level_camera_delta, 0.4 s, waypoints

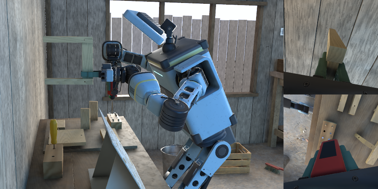R -152 365 1876, 0 100 1, -75 1 -66, 42. L -238 223 1445, -99 -1 -12, 12 0 -99, 15. Base. Camera 1405, 0 21 98, 100 -2 0

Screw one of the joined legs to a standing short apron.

R501515499499500500488 L500500500500500500485 B500500500
